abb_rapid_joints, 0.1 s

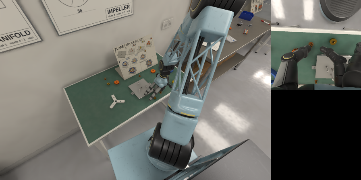R joints 47 37 15 126 -23 21 -113, 481 -285 42, 0 2 -100, -15 99 2, 28, tips 0 -28 178, 30 125 157, 0 24 178, -30 125 157. Torso joints 573. Camera 7 171 867, 55 -27 -79, -44 -90 0
MoveAbsJ [47.3,36.9,14.7,125.8,-22.7,20.7,-112.7], vmax, fine, tool0;
g_MoveTo 28.3;
Set_thumb [0.0,-28.1,177.6];
Set_index [30.3,125.0,156.7];
Set_middle [0.0,23.5,178.3];
Set_ring [-30.3,124.9,156.7];
Set_torso [573.4];

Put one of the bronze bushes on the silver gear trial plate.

MoveAbsJ [50.4,36.3,17.6,125.1,-22.7,23.3,-116.6], vmax, fine, tool0;
g_MoveTo 32.1;
Set_thumb [0.0,-31.2,178.9];
Set_index [30.3,124.7,156.0];
Set_middle [0.0,23.6,178.2];
Set_ring [-30.3,124.7,156.0];
